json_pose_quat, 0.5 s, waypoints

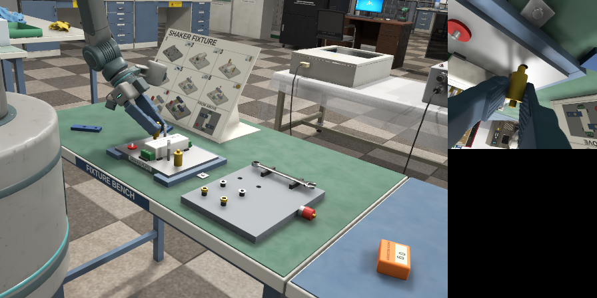R 547 210 58, 33 -62 -71, 89 46 0, 19. Base. Camera -78 -648 450, 66 64 -39, 72 -69 7
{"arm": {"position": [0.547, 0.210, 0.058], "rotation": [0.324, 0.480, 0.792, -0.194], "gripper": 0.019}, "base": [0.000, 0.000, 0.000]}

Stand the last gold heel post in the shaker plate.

{"arm": {"position": [0.550, 0.208, 0.052], "rotation": [0.325, 0.481, 0.792, -0.192], "gripper": 0.011}, "base": [0.000, -0.001, 0.000]}
